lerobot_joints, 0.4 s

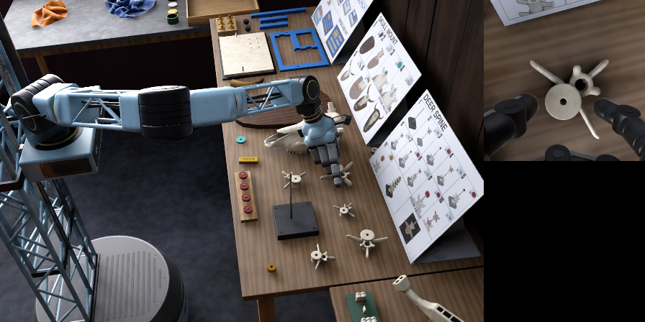R joints 45 72 67 91 86 -58 -20, 889 -110 915, 35 -14 -92, -36 -93 1, 56, tips 0 -39 176, 30 125 157, 0 41 178, -30 -25 119. Torso joints 553. Base. Camera 535 -1292 2041, 4 74 -67, 99 -12 -8
{"j1.pos": 44.8, "j2.pos": 71.9, "j3.pos": 66.9, "j4.pos": 91.1, "j5.pos": 86.1, "j6.pos": -58.4, "j7.pos": -19.7, "grip.pos": 37, "thumb_x.pos": 0.0, "thumb_y.pos": -38.7, "thumb_z.pos": 176.0, "index_x.pos": 30.3, "index_y.pos": 125.2, "index_z.pos": 156.5, "middle_x.pos": 0.0, "middle_y.pos": 40.6, "middle_z.pos": 178.1, "ring_x.pos": -30.3, "ring_y.pos": -25.1, "ring_z.pos": 119.1, "t1.pos": 553.4, "forward.pos": 0.0, "left.pos": 0.0, "turn_left.pos": 0.0}

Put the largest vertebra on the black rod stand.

{"j1.pos": 43.8, "j2.pos": 73.9, "j3.pos": 64.9, "j4.pos": 90.2, "j5.pos": 84.5, "j6.pos": -57.1, "j7.pos": -18.4, "grip.pos": 37, "thumb_x.pos": 0.0, "thumb_y.pos": -39.1, "thumb_z.pos": 176.1, "index_x.pos": 30.3, "index_y.pos": 127.6, "index_z.pos": 153.8, "middle_x.pos": 0.0, "middle_y.pos": 40.0, "middle_z.pos": 178.3, "ring_x.pos": -30.3, "ring_y.pos": -25.4, "ring_z.pos": 119.9, "t1.pos": 553.4, "forward.pos": 0.0, "left.pos": 0.0, "turn_left.pos": 0.0}
